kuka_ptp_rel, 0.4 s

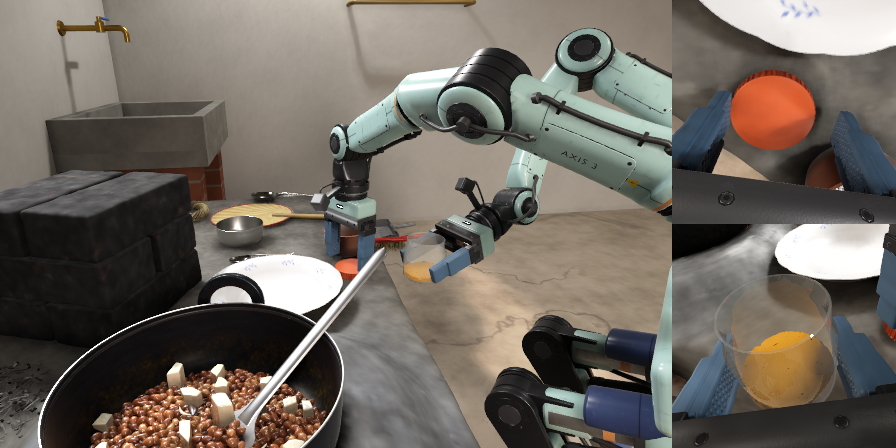R joints -6 40 11 124 129 45 -15, 352 123 65, 40 87 -31, 91 -42 0, 72. L joints -5 48 14 61 142 -65 103, 513 118 34, 3 2 -100, 98 -20 3, 81. Torso joints 15. Camera 32 765 395, 58 -74 -34, -79 -62 -1

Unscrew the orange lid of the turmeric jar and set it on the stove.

R: PTP_REL {A1 0.04, A2 -0.04, A3 -0.03, A4 0.09, A5 -0.04, A6 0.08, A7 -0.02}
R: GRIP(63.3)
L: PTP_REL {A1 -2.97, A2 4.10, A3 -1.33, A4 -9.18, A5 -14.93, A6 7.64, A7 -22.84}
L: GRIP(35.6)
